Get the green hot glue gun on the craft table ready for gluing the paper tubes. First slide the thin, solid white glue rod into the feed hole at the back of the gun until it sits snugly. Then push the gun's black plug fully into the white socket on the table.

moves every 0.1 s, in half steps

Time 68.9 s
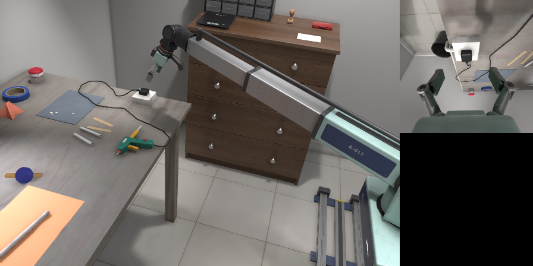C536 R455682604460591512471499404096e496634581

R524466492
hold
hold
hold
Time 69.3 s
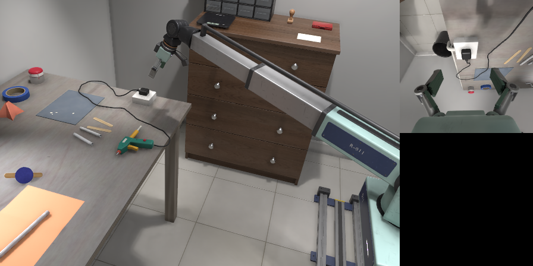C536 R458678603460591512471499404096e499630580

hold
hold
hold
hold
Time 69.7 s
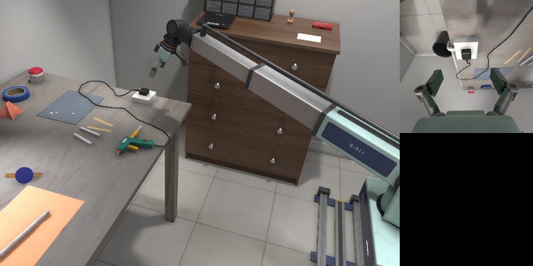C536 R458678603460591512471499404096e499630580

hold
hold
hold
hold
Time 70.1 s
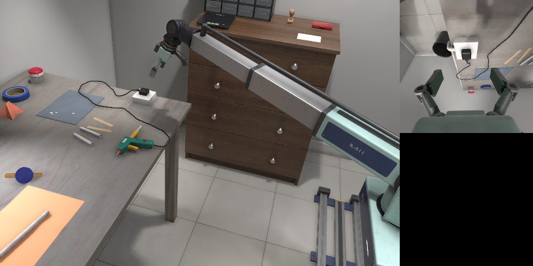C536 R458678603460591512471499404096e499630580

done
